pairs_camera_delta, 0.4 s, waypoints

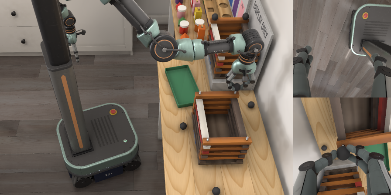R 368 -46 1397, -1 64 77, -100 -8 5, 18, tips 0 -17 144, 12 17 146, -12 19 146. L -416 -267 1994, -1 64 77, 36 72 -59, 126, tips 0 75 145, 12 -74 147, -12 -74 147. Base. Camera 2044, 1 -64 -77

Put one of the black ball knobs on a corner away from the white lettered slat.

R: position x=+0 y=+12 z=+11 rotation rx=+0.0 ry=-0.2 rz=-0.6 grip=-15 thumb thumb_x=+0 thumb_y=+25 thumb_z=-13 index index_x=+0 index_y=-22 index_z=-10 middle middle_x=+0 middle_y=-23 middle_z=-10 | L: position x=+0 y=+0 z=+0 | base forward=+0 left=+0 turn_left=+0.0
